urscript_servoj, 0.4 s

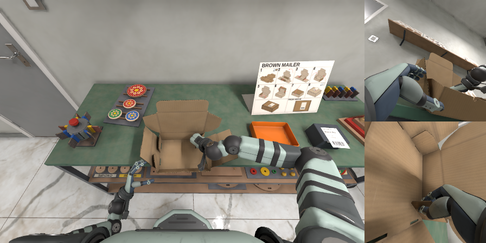R joints 63 41 90 115 32 53 -106, 479 -77 827, 33 -21 -92, 69 72 8, 0, tips 10 35 103, 17 43 104, 4 45 105, -10 47 102. L joints -2 44 109 87 -72 -49 -68, 327 150 856, 38 -92 9, -64 -33 -69, 77, tips 12 5 104, 18 -85 105, 4 -84 105, -11 -85 102. Torso joints 744. Base. Head 0 52. Camera 122 3 1471, 62 0 -79, 0 -100 0
servoj([1.1041, 0.7110, 1.5701, 2.0008, 0.5501, 0.9325, -1.8435]) # right
rq_move(255) # right
set_thumb([0.010, 0.035, 0.103]) # right
set_index([0.017, 0.043, 0.104]) # right
set_middle([0.004, 0.045, 0.105]) # right
set_ring([-0.010, 0.047, 0.102]) # right
servoj([-0.0412, 0.7665, 1.9093, 1.5099, -1.2537, -0.8572, -1.1860]) # left
rq_move(11) # left
set_thumb([0.012, 0.005, 0.104]) # left
set_index([0.018, -0.085, 0.105]) # left
set_middle([0.004, -0.084, 0.105]) # left
set_ring([-0.011, -0.085, 0.102]) # left
set_torso([0.744])
set_base([0.000, 0.000, 0.0000])
set_head([0.0010, 0.9090])

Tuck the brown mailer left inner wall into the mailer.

servoj([1.0935, 0.7084, 1.5508, 1.9647, 0.5256, 0.9098, -1.8723]) # right
set_thumb([0.018, 0.067, 0.084]) # right
set_index([0.016, 0.025, 0.095]) # right
set_middle([0.004, 0.036, 0.100]) # right
set_ring([-0.010, 0.044, 0.101]) # right
servoj([-0.0530, 0.5825, 2.0507, 1.4057, -1.2128, -0.9721, -1.1464]) # left
rq_move(12) # left
set_thumb([0.012, 0.005, 0.105]) # left
set_index([0.018, -0.084, 0.106]) # left
set_ring([-0.010, -0.085, 0.102]) # left
set_torso([0.743])
set_base([0.000, 0.000, -0.0001])
set_head([0.0018, 0.9071])
